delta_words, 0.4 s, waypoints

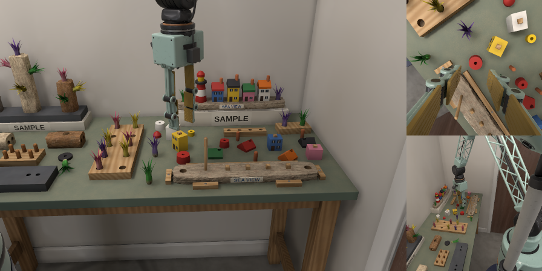R -65 394 869, 0 100 -2, 62 1 79, 56. Base. Camera 544, 0 46 89, 100 1 0

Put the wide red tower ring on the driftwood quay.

R down 97 tipaway 1 B500500500
